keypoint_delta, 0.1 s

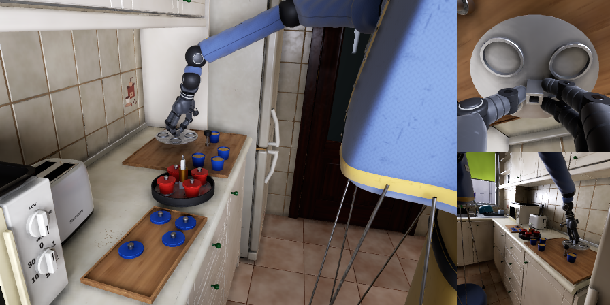R -218 476 1422, -27 93 25, -66 1 -75, 18, tips 0 -20 177, 15 20 178, -15 20 178. Base. Camera 1462, 2 38 93, 100 -4 0

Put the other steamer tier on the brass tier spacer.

R511482449487502483509501504t500512496i500490497m500491497 B500500500
